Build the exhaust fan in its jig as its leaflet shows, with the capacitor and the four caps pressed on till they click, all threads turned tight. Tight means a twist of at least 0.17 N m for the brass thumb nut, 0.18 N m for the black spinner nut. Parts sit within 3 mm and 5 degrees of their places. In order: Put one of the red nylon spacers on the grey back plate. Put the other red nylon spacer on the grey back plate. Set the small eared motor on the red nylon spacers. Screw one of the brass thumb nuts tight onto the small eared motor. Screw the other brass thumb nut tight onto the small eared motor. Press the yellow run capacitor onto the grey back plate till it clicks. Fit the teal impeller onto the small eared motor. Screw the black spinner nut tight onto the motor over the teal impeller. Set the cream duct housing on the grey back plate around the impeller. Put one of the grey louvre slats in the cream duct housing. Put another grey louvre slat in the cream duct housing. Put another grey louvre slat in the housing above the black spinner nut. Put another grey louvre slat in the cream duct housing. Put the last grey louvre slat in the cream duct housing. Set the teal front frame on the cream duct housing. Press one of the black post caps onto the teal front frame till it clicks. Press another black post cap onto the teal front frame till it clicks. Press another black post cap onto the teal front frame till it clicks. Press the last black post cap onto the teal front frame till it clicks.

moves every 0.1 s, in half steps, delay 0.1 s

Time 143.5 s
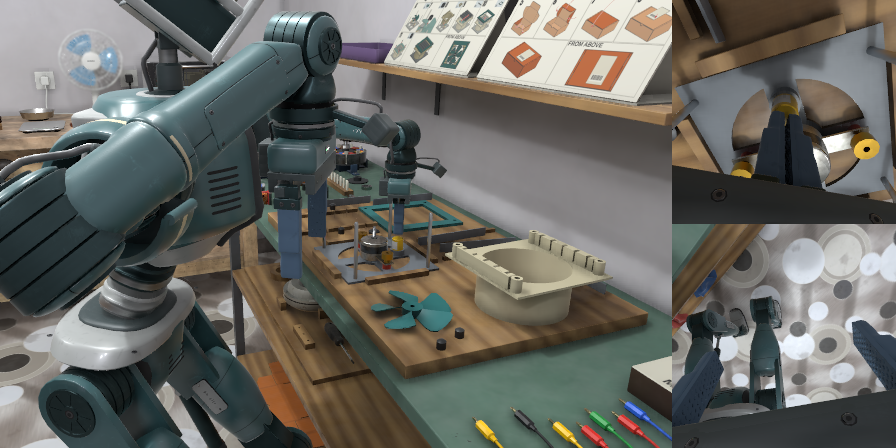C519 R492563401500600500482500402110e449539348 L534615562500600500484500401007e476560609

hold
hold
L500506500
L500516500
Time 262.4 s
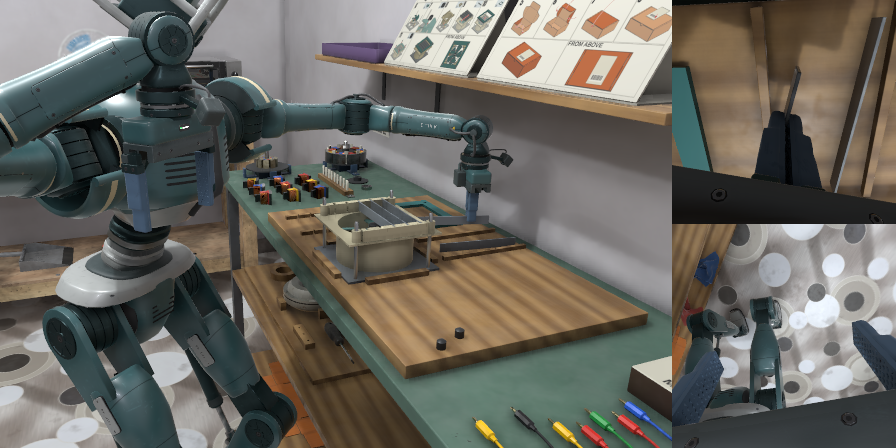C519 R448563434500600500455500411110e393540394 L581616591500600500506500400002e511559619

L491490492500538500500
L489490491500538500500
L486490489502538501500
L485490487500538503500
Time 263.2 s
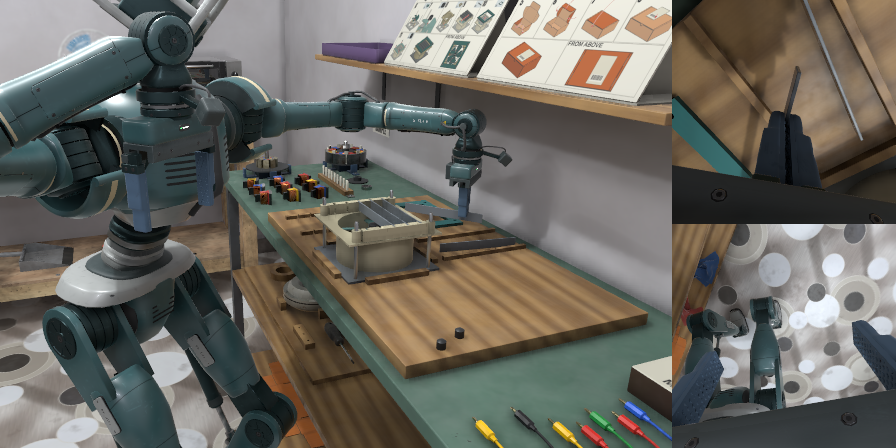C519 R448563434500600500455500411110e393540394 L574612586500600500451500413002e509558622

L465490473499536502500
L460490467500538500500
L454488462500538500500e489490514
L448486457499536502500
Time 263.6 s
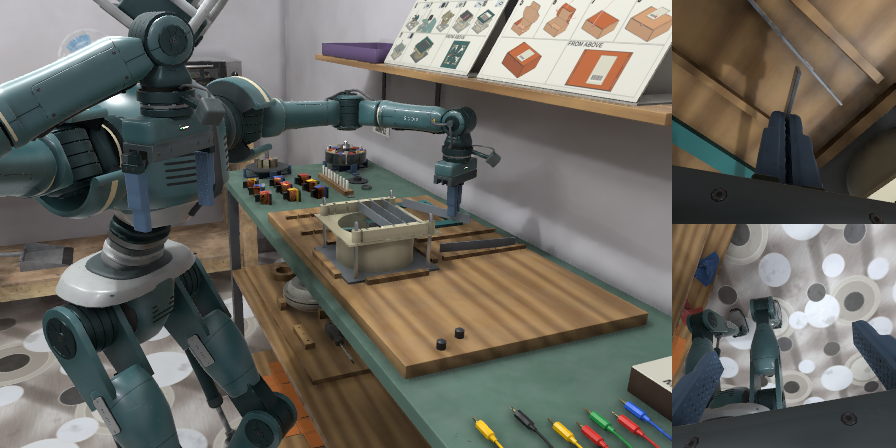C519 R448563434500600500455500411110e393540394 L567610580500600500429500429002e507557624

L441482452499534502500
L443472456500528500500
L455454463500520500500
L463438469499514502500
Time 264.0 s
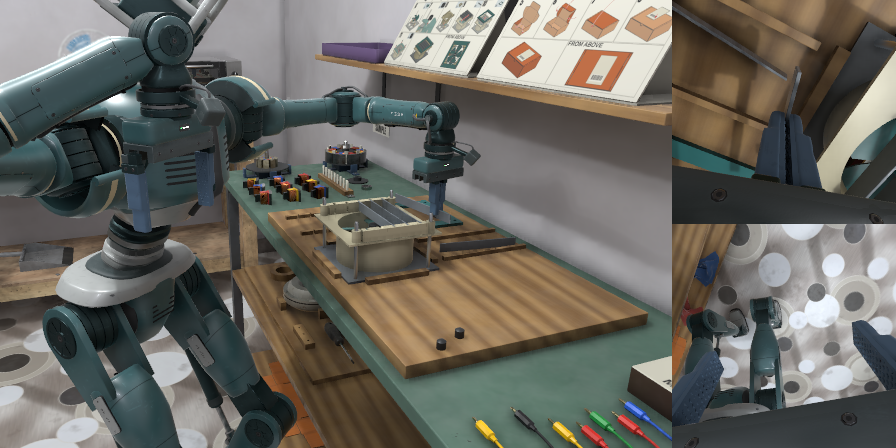C519 R448563434500600500455500411110e392540394 L555605570501600500415501447002e505556627

L465428471499512502500
L465436471500510500500
L463458469502510501500
L452480460500510503500
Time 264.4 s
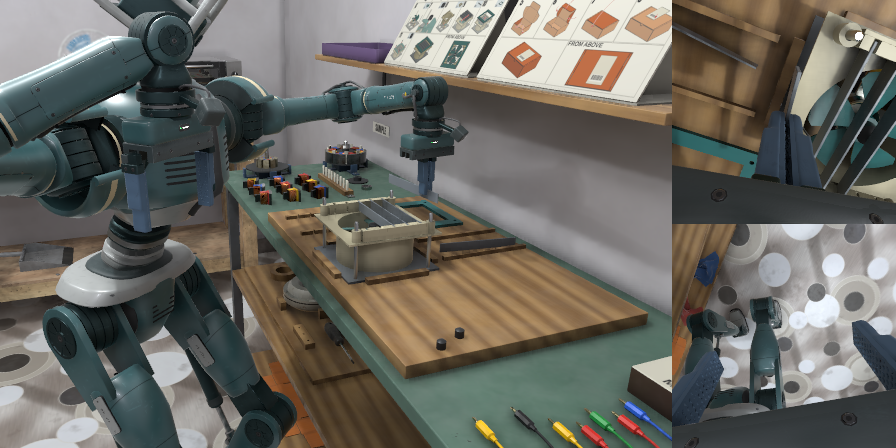C519 R448563434500600500455500411110e392540394 L547592565501600500411501454002e506553626

L435496446499512502500
L420508436500512500500e510496488
L416514433500510500500
L421516435499506502500
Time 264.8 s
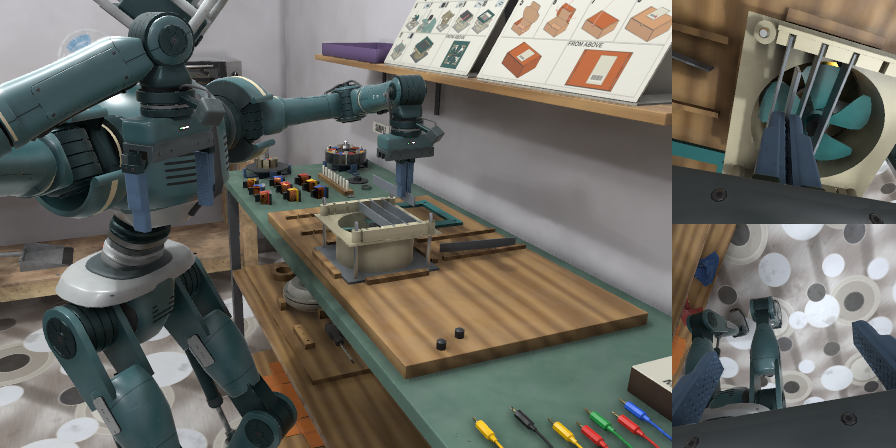C519 R448563434500600500455500411110e393540394 L533591553501600500408501462002e508552623

L429516444499504502500
L446516458
L468518473
L485516487499500502500
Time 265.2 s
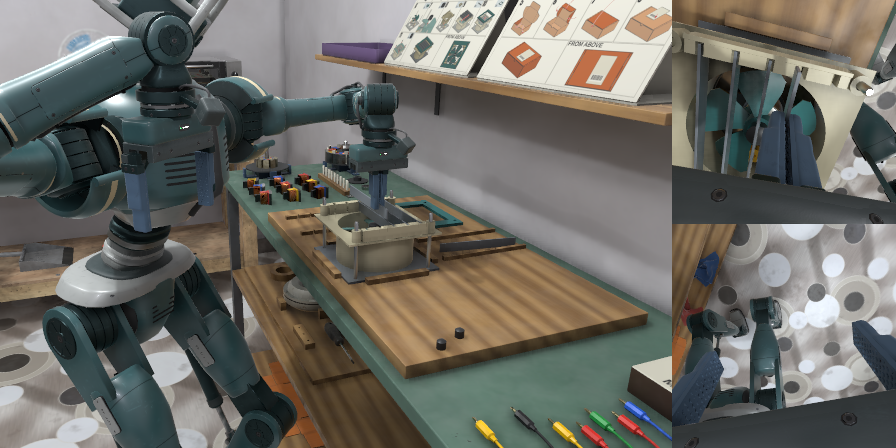C519 R448563433500600500455500411110e393540395 L520595543500600500407500464002e512553617

hold
L498502499
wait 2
L500500503
L499500504498500499500
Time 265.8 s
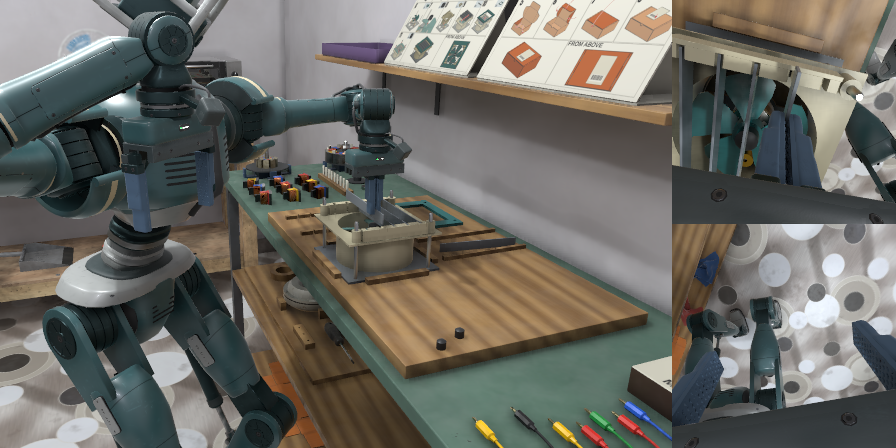C519 R448563434500600500455500411110e393540394 L518596542500600500407500464002e513553616

L501500506497500497500
L501498506496500499500
L499498507496500499500
L498500506496500499500
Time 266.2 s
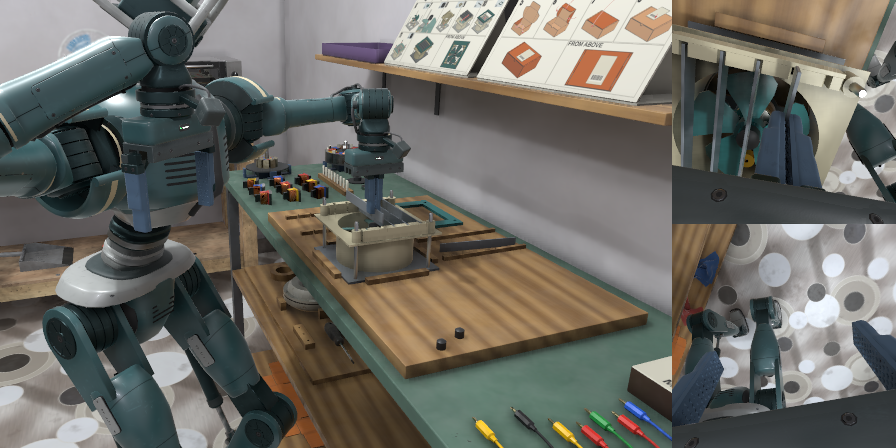C519 R448563434500600500455500411110e393540394 L518596543501600498407500464002e512553618

L499502504497500497500
L500506503
L500510500
L500512500
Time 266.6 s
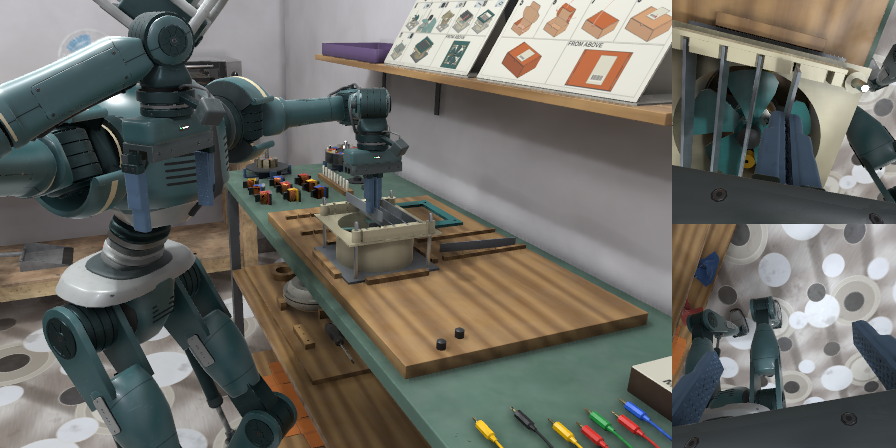C519 R448563434500600500455500411110e393540394 L518597544502600495407500464002e510554620

L500512500
L500510500
L500510500
L500510500
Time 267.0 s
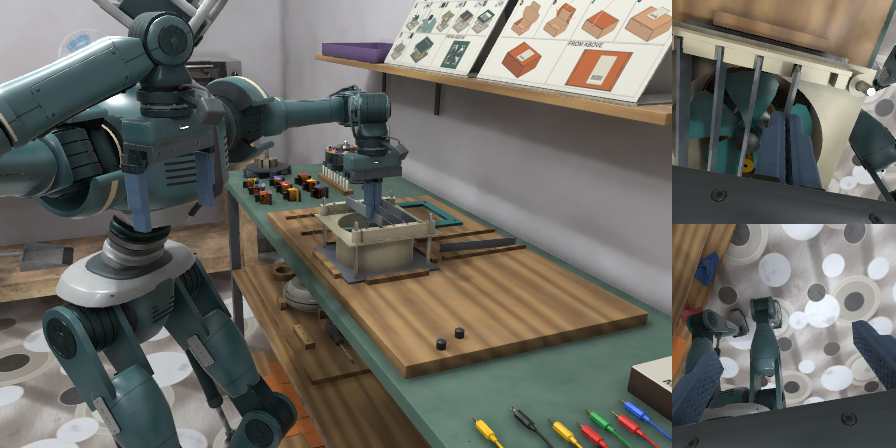C519 R448563434500600500455500411110e393540394 L518599544502600495407500464002e510555621

L500512500
L499512502
L499510502
L500510500
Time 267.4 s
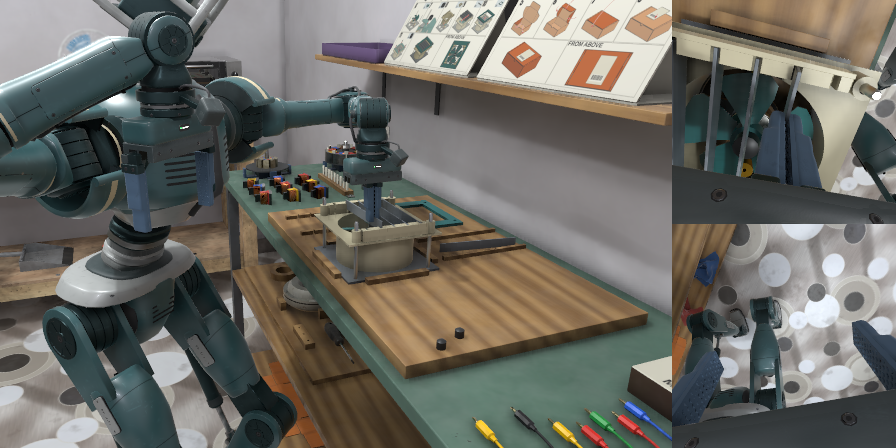C519 R448563434500600500455500411110e393540394 L518601544502600495407500464002e510555621

L500510500
L500510500
L500510500
L500498500
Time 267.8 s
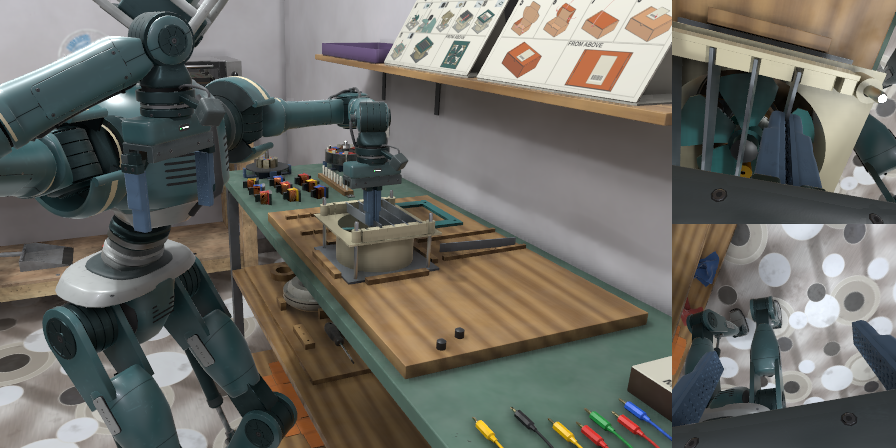C519 R448563433500600500455500411110e393540394 L518603544502600496407500464002e510556620

hold
hold
hold
hold
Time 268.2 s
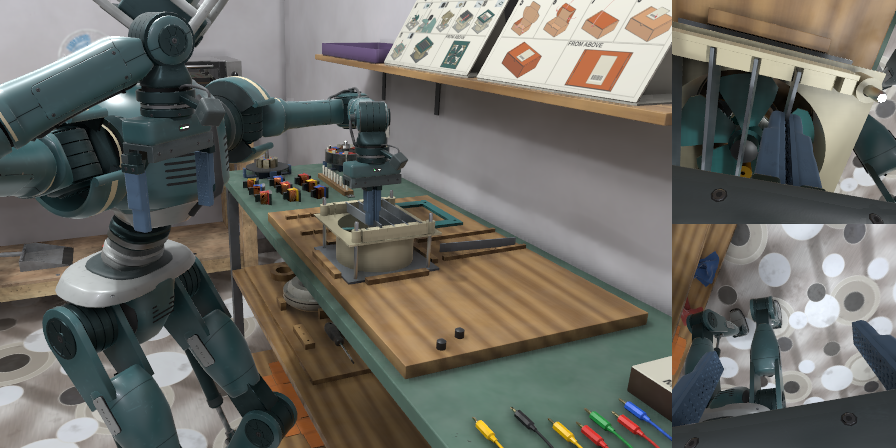C519 R448563433500600500455500411110e393540394 L518603544502600495407500464002e510556621

hold
L500500500500500500514
hold
hold
hold
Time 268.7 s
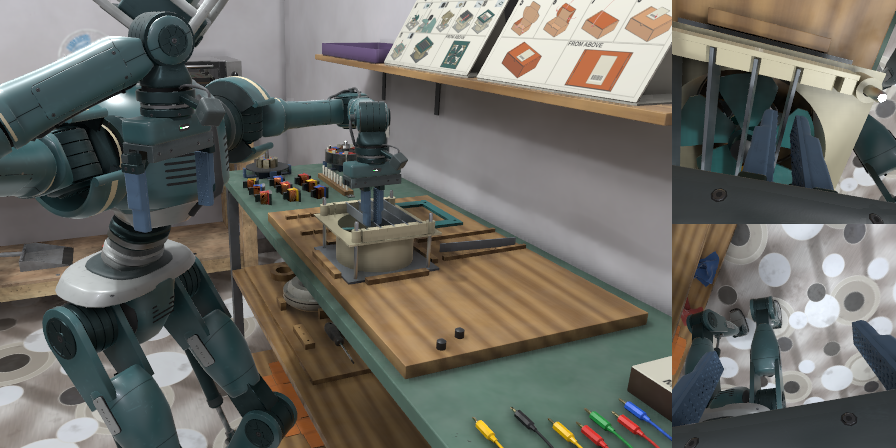C519 R448563434500600500455500411110e393540394 L518603544502600495407500464016e510556621

L502496501
L502482501500498500500
L507470504500496500500
L519474508500490500500
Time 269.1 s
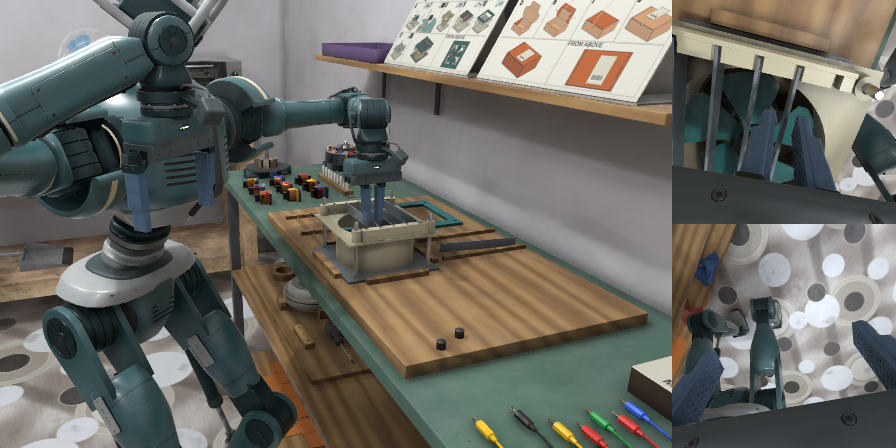C519 R448563434500600500455500411110e393540394 L518601544502600495407500464016e510555621

L536484517500482500500
L559494528502468501500
L580498538502456501500
L592502542502450501500
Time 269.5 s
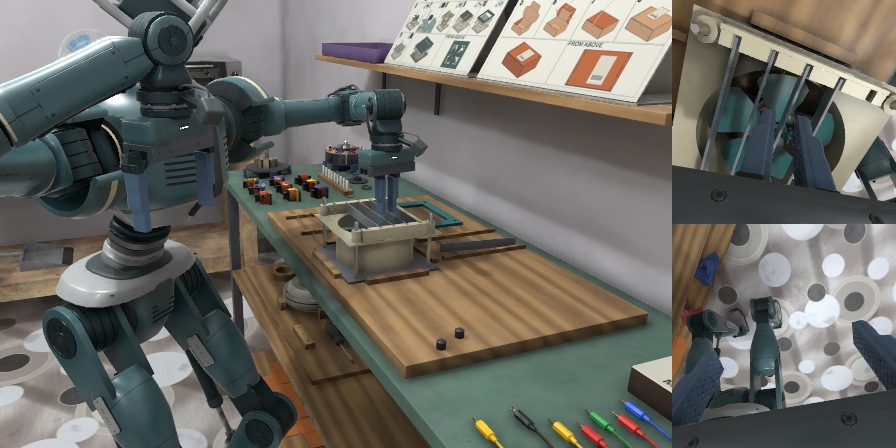C519 R448563434500600500455500411110e393540394 L528597548502600496415500448016e509554622

L592504542502452501500
L582508539503458500500
L574516536503460500500
L574532536503460500500
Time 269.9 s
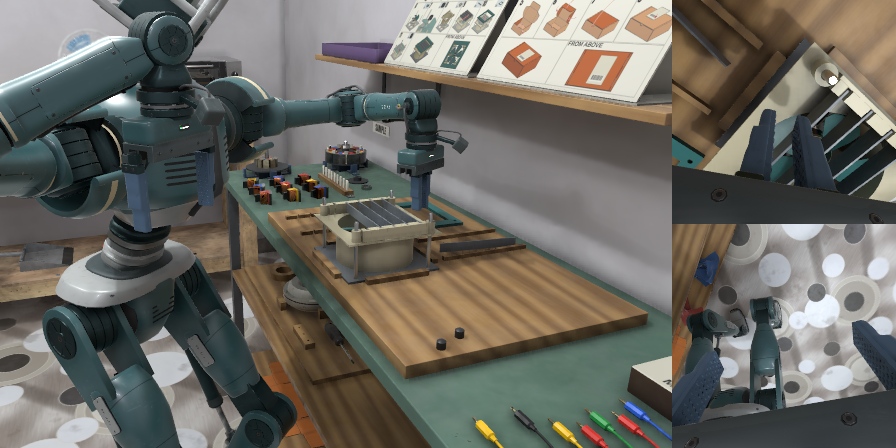C519 R448563434500600500455500411110e393540394 L546599557502600498437500423016e508555623

L579544537500458500500
L583546540500456500500
L586540540502454501500
L589534543503452500500e525500466
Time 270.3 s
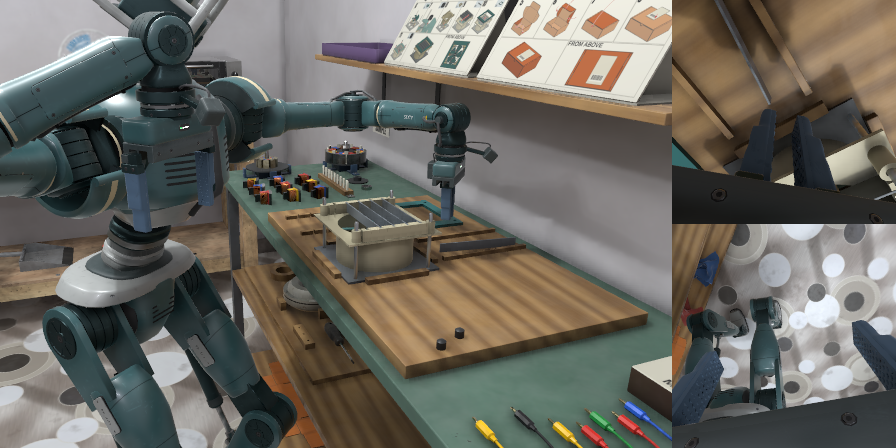C519 R448563434500600500455500411110e393540394 L563607565501600499464499407016e510557620

L592528542501450498500e529500459
L592524542501450498500
L589526540500452500500
L582524536500456500500
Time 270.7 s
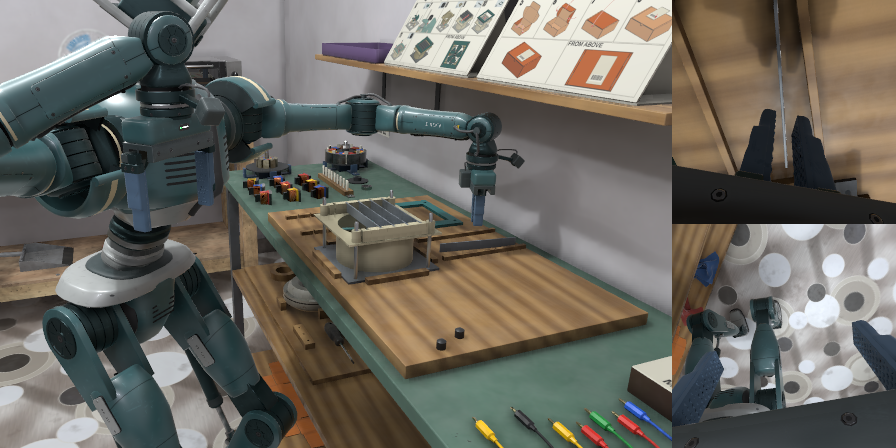C519 R448563434500600500455500411110e393540394 L582613573500600500499500400016e516558612

L568520531500464500500
L546518520501474498500
L528516510501486498500
hold
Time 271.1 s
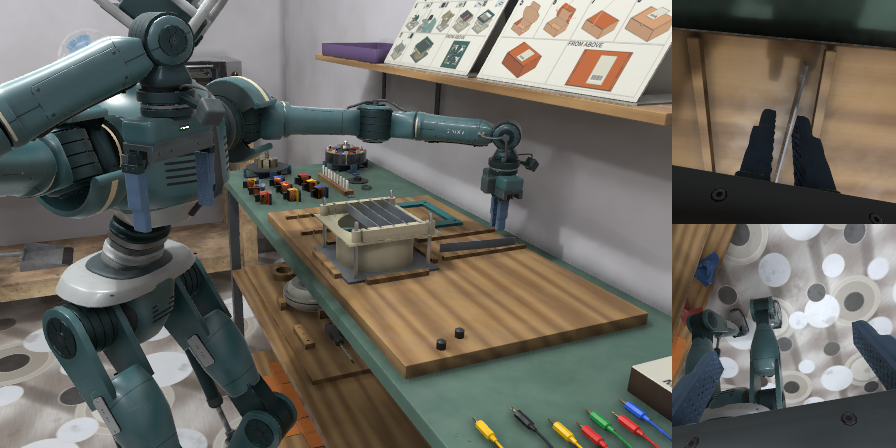C519 R448563433500600500455500411110e393540395 L595617579500600500523500403016e522560598

hold
hold
hold
hold
hold
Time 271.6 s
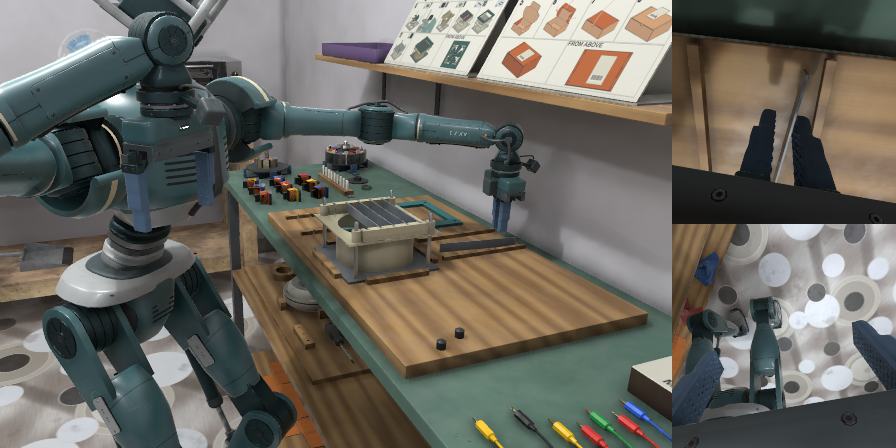C519 R448563434500600500455500411110e393540395 L596618579500600500524500403016e523560596

L501500498500498500500
hold
L501500498500500500500
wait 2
L497500500500514500500
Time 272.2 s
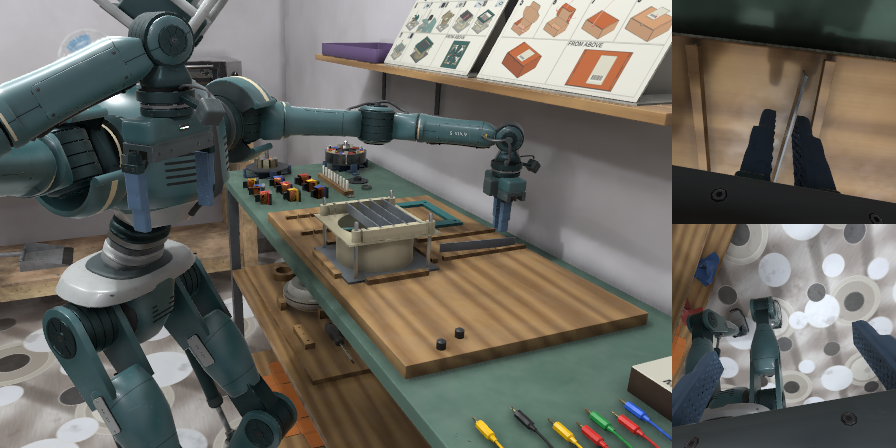C519 R448563434500600500455500411110e393540394 L596618579500600500524500403016e523560595

L491500498500532500500
L487500497500552500500
L484500497500564500500
L483500496499572502500
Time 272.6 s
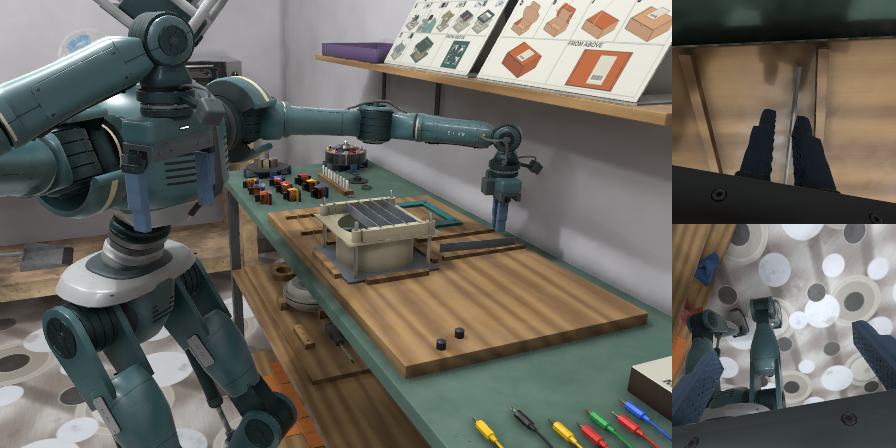C519 R448563434500600500455500411110e393540394 L595618578500600500503500400016e522560598

L481500495500574503500
L481500495502574501500
L481500497500574500500
L481500497499574502500
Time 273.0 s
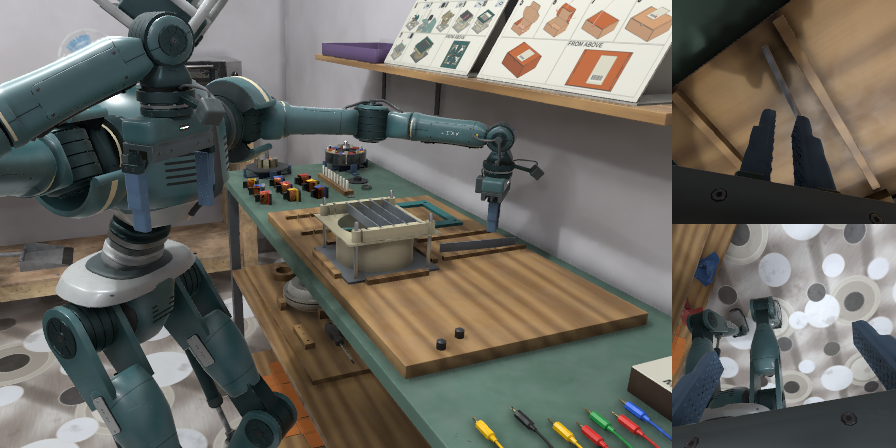C519 R448563433500600500455500411110e393540395 L591618577500600500452500412016e520560603

L481500495499574502500
L481502495500574500500
L481500495500574500500
L481500495502574501500
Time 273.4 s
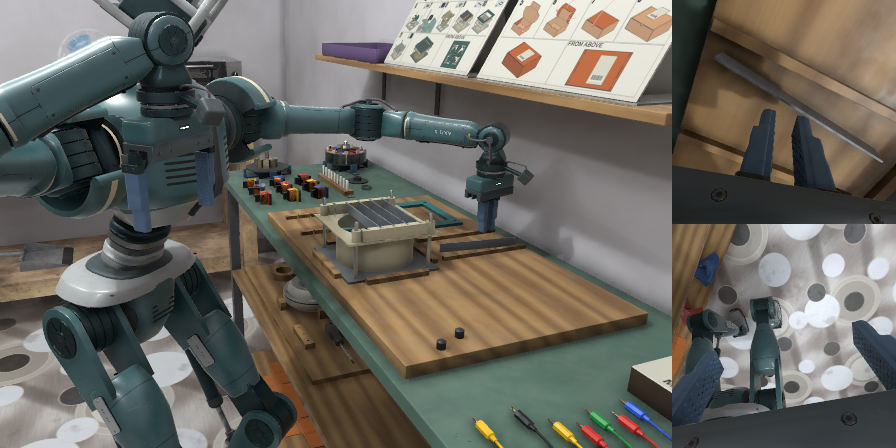C519 R448563433500600500455500411110e393540394 L587618577500600500414500450016e518560608

L483500496500574503500
L483500496499574502500
L481500495499574502500
L481500495500574500500
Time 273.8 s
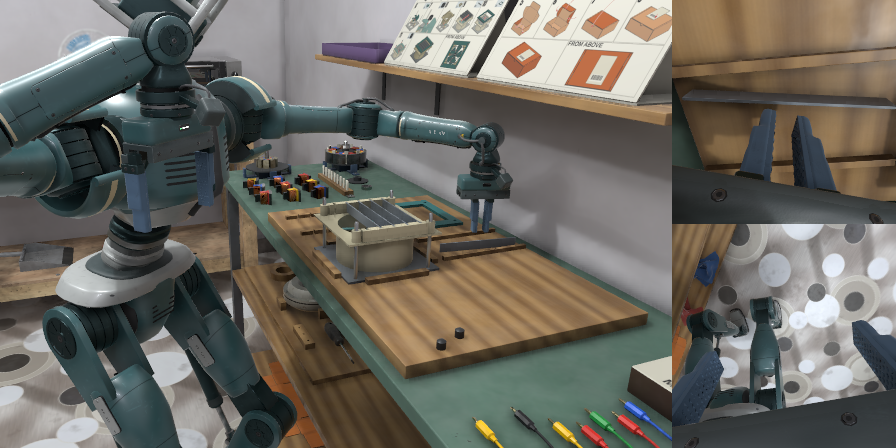C519 R448563433500600500455500411110e393540394 L583618576500600500400500501016e516560611

L481500495500574500500
L481500497500574500500
L483500496502574501500
L483500496502574501500
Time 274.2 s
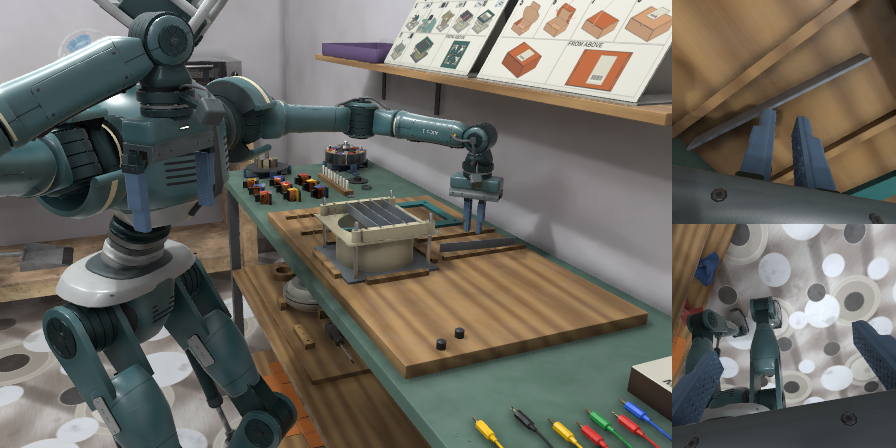C519 R448563434500600500455500411110e393540394 L578618575500600500415500553016e514560614

L481500495500574503500
L483500496499568502500
L484500497500560500500
L488500498500544500500e496492507
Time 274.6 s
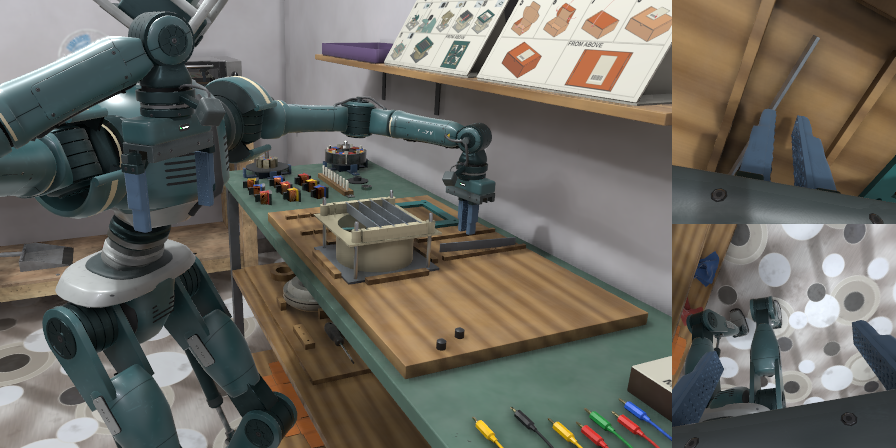C519 R448563434500600500455500411110e393540394 L575618574500600500453500588016e513560616

L493500496500530500500
L497500497500516500500
hold
hold
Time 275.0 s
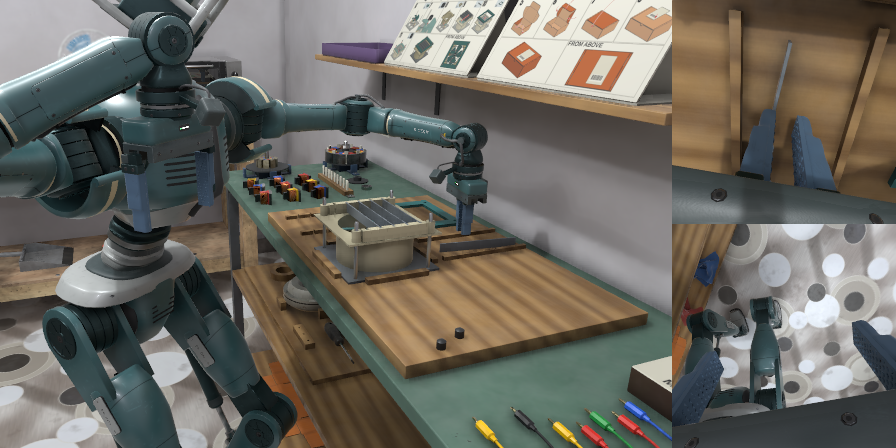C519 R448563433500600500455500411110e393540395 L573618573500600500476500597016e512559618

hold
hold
L484498492
L470498483
L467496480
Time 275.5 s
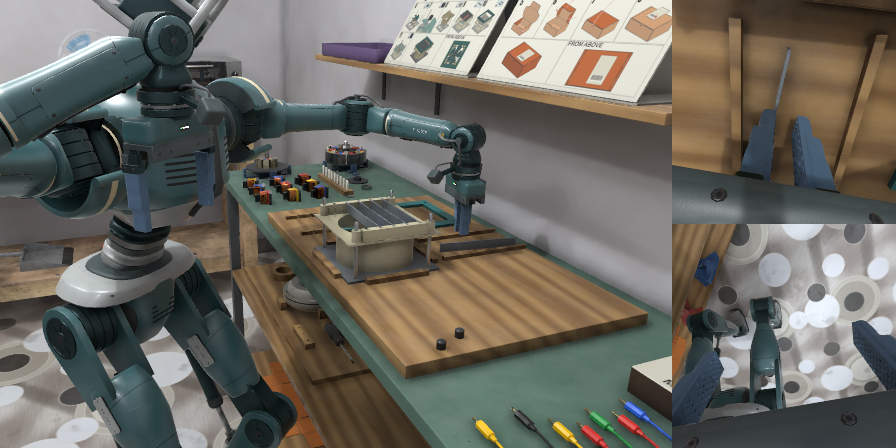C519 R448563434500600500455500411110e393540395 L571618572500600500476500597016e512559618

L473498483
L483498489
hold
hold
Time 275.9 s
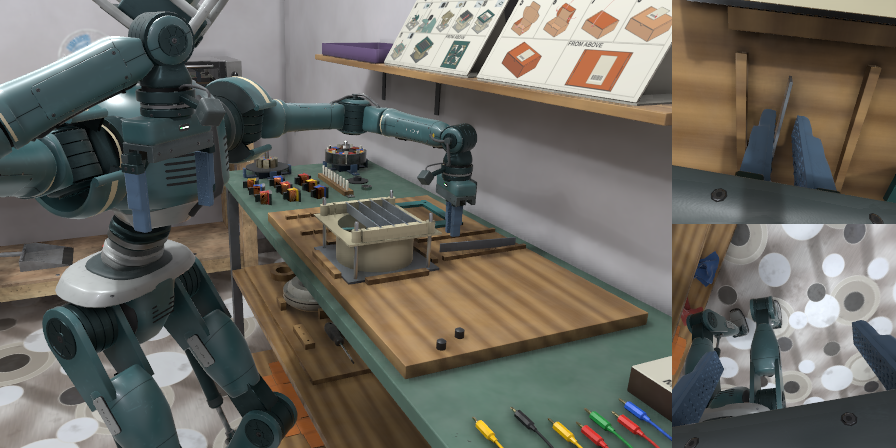C519 R448563434500600500455500411110e393540395 L566617569500600500476500597016e510559620

hold
L510512500
L519524503499500502500
L519532505
L515534504
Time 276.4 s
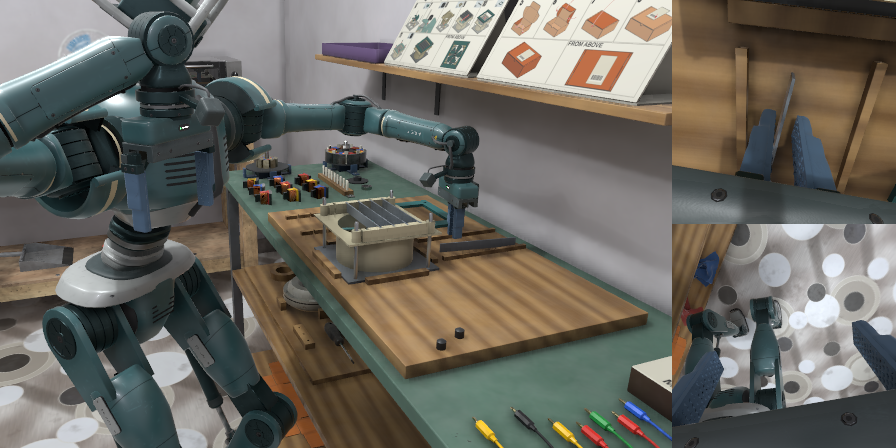C519 R448563434500600500455500411110e393540395 L568620570500600500476500597016e511560619

L507530504
L504522501
hold
L500504500
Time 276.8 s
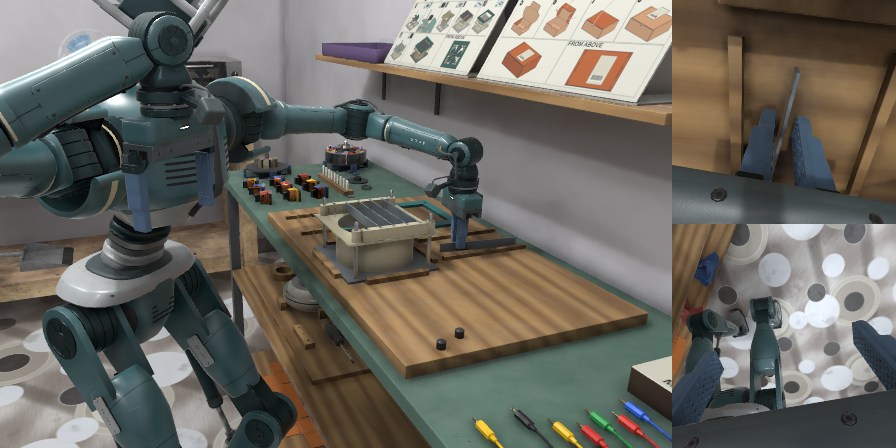C519 R448563434500600500455500411110e393540395 L570626570499600499476500597016e512562617

hold
hold
L500500500500500500484
hold
hold
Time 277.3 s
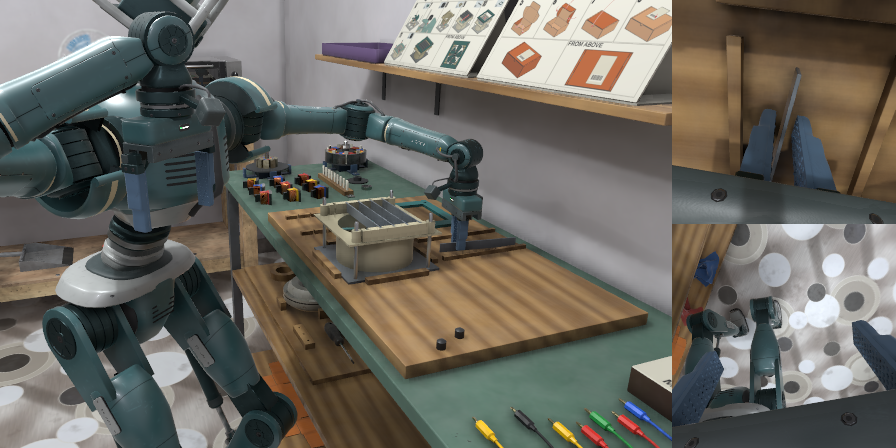C519 R448563434500600500455500411110e393540395 L570626570499600499476500597012e512562617

hold
L498496499
L500478497500498500500
L500460490500496500500
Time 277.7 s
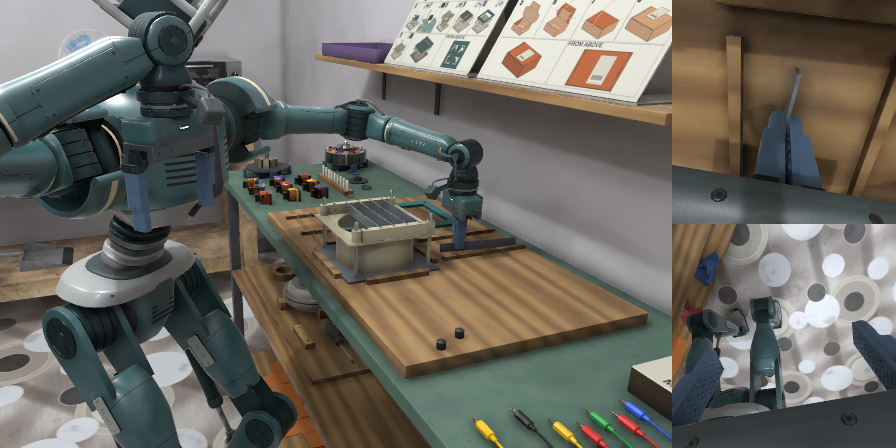C519 R448563434500600500455500411110e393540395 L570626570499600499476500597002e512562617

L504456464500490500500
L504460436500480500500
L505464413500472500500
L502466403500466500500
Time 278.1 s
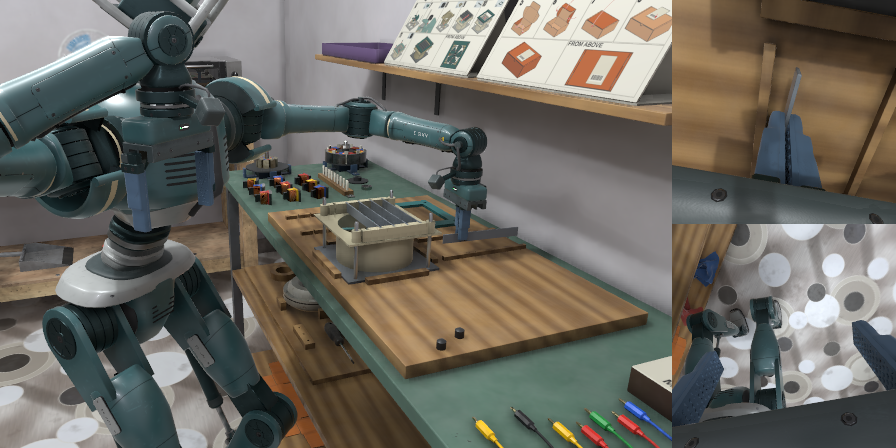C519 R448563434500600500455500411110e393540395 L570618563499600499469500595002e515560613

L498468405500464500500
L495468412498464499500
L490466419498464499500e520482451
L486466426500464500500
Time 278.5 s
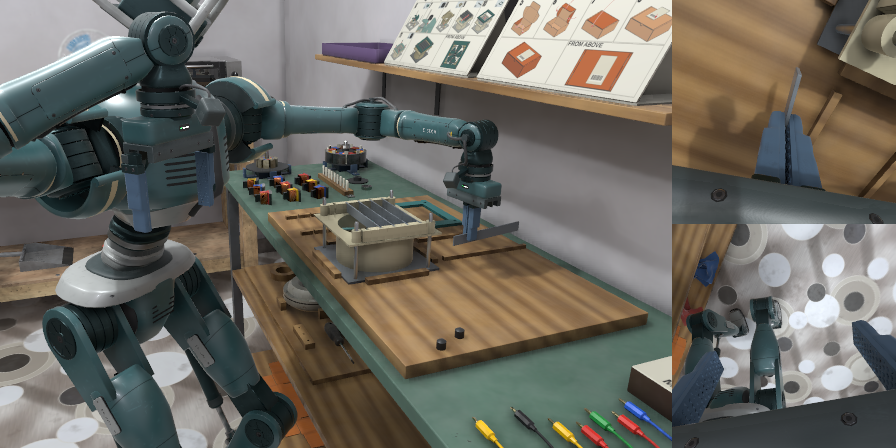C519 R448563433500600500455500411110e393540394 L570611544499600499446500584002e521559601

L482466433500464500500
L478468442500464500500
L474468450498464499500
L469468456498464499500
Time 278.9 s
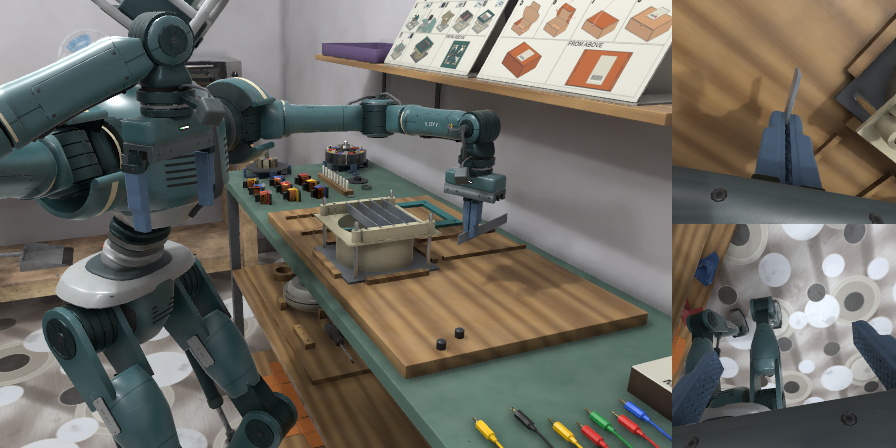C519 R448563434500600500455500411110e393540395 L566604530500600500426500567002e524555592

L465468463500464500500
L462466471499464502500
L457466480499464502500
L453468487500464500500
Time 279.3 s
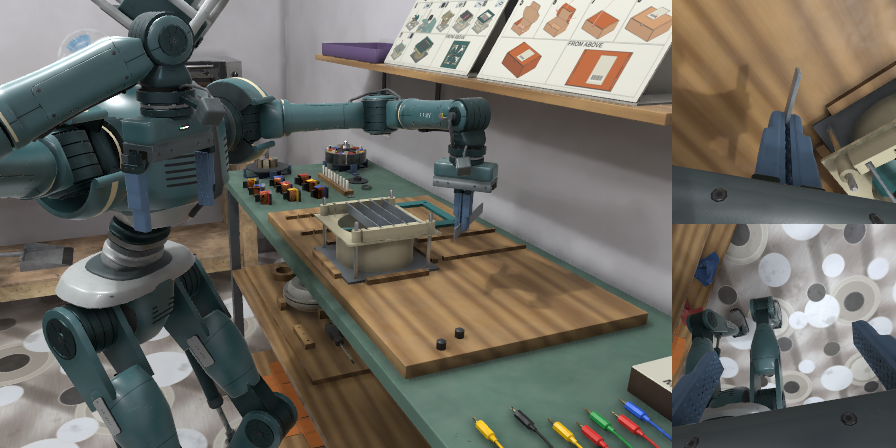C519 R448563433500600500455500411110e393540395 L559597522500600499411500545002e525553588

L448472494500464500500
L443480502500464503500
L439492511500462503500
L435500519500462500500
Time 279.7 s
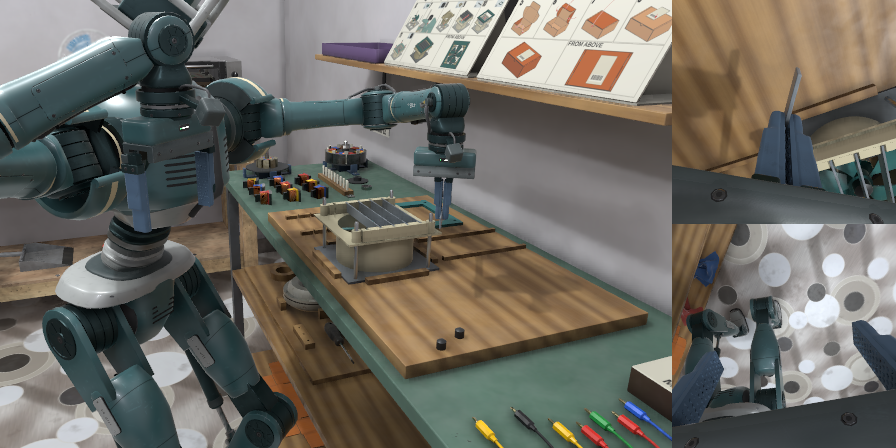C519 R448563433500600500455500411110e393540395 L548591521500600500402500521002e524551591

L429508527500462500500
L425510534499462502500
L420512543500462503500
L418510549500464503500
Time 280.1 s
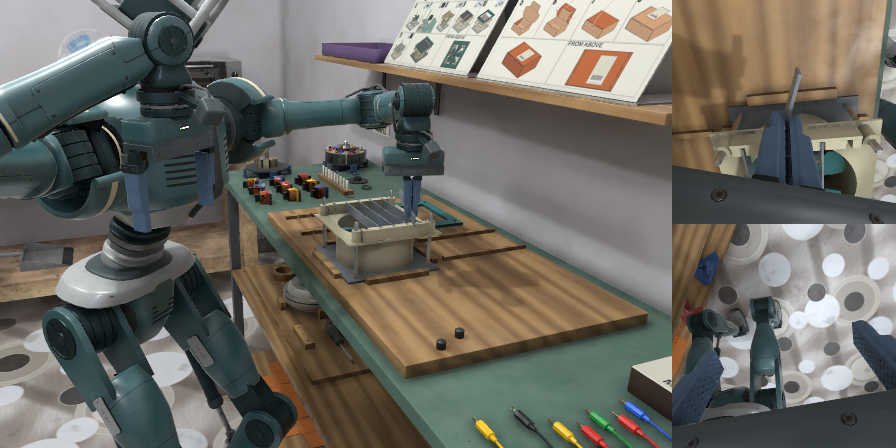C519 R448563433500600500455500411110e393540395 L533592526501600500400501493002e522552599

L421510551502466501500
L431512549502472501500e474494551
L449514536500480503500e479500537
L471516523499488502500e485506524
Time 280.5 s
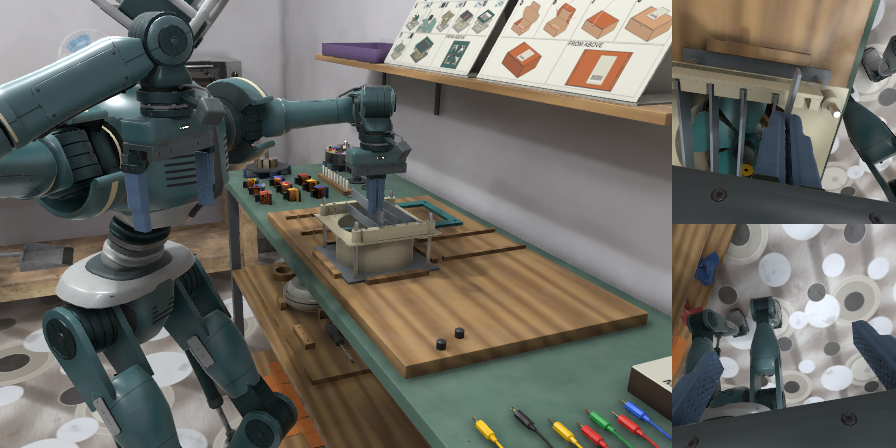C519 R448563434500600500455500411110e393540395 L517595537500600500405501469002e517553611

L487512510500494500500e493504512
hold
hold
hold
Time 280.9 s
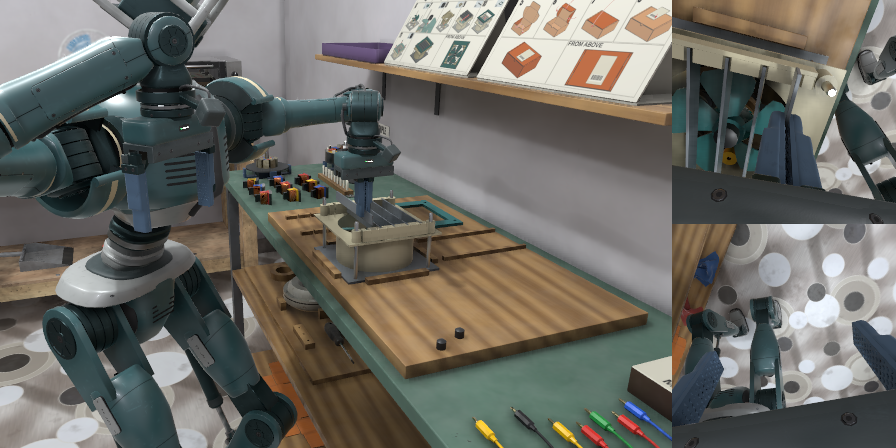C519 R448563434500600500455500411110e393540394 L513597540500600500407500464002e515553614

hold
L497500503
L493502505
L492504506502500501500
L491504505
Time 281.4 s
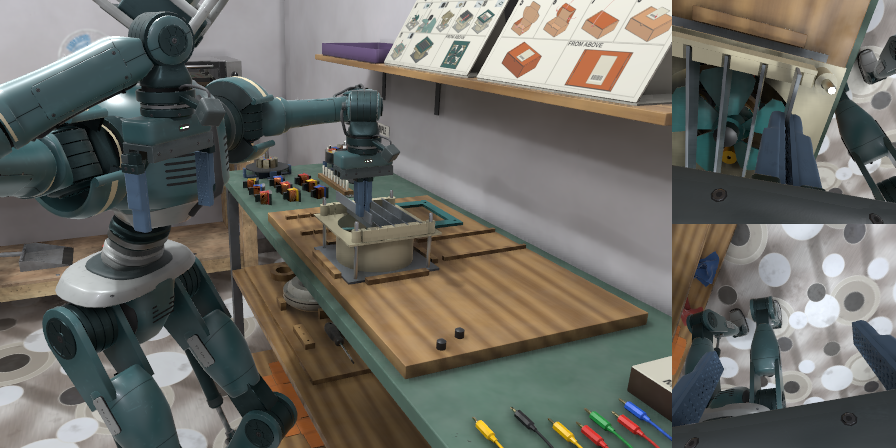C519 R448563434500600500455500411110e393540395 L512597540500600500407500464002e514553615

L495506503
L499508502
L500512500
L500512500
